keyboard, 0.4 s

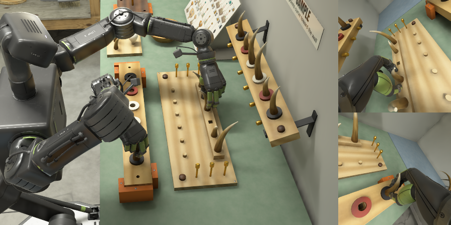R -81 995 884, 1 100 -1, 72 -1 -70, 9, tips 15 35 124, 25 59 125, 6 58 125, -10 43 56, -22 42 51. L 157 1029 1153, 0 100 1, -35 -1 94, 37, tips 15 -21 125, 24 -73 126, 6 -73 125, -10 -40 66, -22 -39 60. Base. Camera 1089, 1 69 73, 100 -2 0

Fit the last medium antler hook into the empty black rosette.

R> f2 x9 thumb -1 -6 3 index 1 3 1 middle 0 3 2 L> x10 thumb 0 -8 0 index 0 8 0 middle 0 7 0
